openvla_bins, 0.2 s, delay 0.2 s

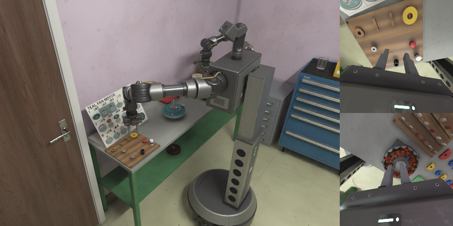R 286 -297 2153, 0 84 55, -18 -54 82, 19. L -233 120 1645, 0 84 55, 92 -22 33, 41. Base. Camera 1121, 0 -84 -55

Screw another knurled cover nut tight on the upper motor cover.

128 128 128 128 128 128 43 112 148 117 129 101 111 94 128 128 128
